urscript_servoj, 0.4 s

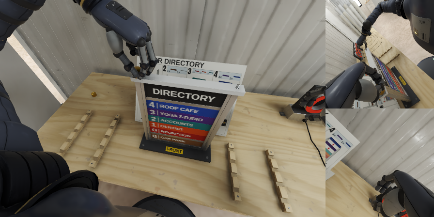R joints 103 76 -96 132 45 -57 57, 526 -268 234, 41 -3 -91, 90 20 39, 24, tips 15 27 124, 24 66 125, 7 67 125, -10 40 67, -21 39 59. L joints 113 69 -73 120 132 -83 -20, 346 195 353, 0 0 -100, -14 99 0, 0, tips 23 -52 117, 21 -60 124, 8 -64 124, -9 -34 65, -22 -42 51. Torso joints 575. Base. Head 23 50. Camera 121 28 543, 60 25 -76, 39 -92 0
servoj([1.8024, 1.3315, -1.6828, 2.3077, 0.7792, -1.0000, 0.9995]) # right
rq_move(191) # right
set_thumb([0.015, 0.027, 0.124]) # right
set_index([0.024, 0.066, 0.125]) # right
set_middle([0.007, 0.067, 0.125]) # right
set_ring([-0.010, 0.040, 0.067]) # right
set_little([-0.021, 0.039, 0.059]) # right
servoj([1.9683, 1.2029, -1.2737, 2.0867, 2.3104, -1.4465, -0.3469]) # left
rq_move(255) # left
set_thumb([0.023, -0.052, 0.117]) # left
set_index([0.021, -0.060, 0.124]) # left
set_middle([0.008, -0.064, 0.124]) # left
set_ring([-0.009, -0.034, 0.065]) # left
set_little([-0.022, -0.042, 0.051]) # left
set_torso([0.575])
set_base([0.000, 0.000, 0.0000])
set_head([0.4016, 0.8681])

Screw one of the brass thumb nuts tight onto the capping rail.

servoj([1.8025, 1.3262, -1.6826, 2.3077, 0.7777, -1.0045, 1.0026]) # right
set_ring([-0.010, 0.039, 0.066]) # right
servoj([1.9656, 1.2066, -1.2726, 2.0845, 2.3100, -1.4497, -0.3519]) # left
rq_move(254) # left
set_thumb([0.016, -0.054, 0.116]) # left
set_index([0.022, -0.060, 0.125]) # left
set_middle([0.006, -0.058, 0.123]) # left
set_ring([-0.009, -0.038, 0.066]) # left
set_little([-0.021, -0.040, 0.055]) # left
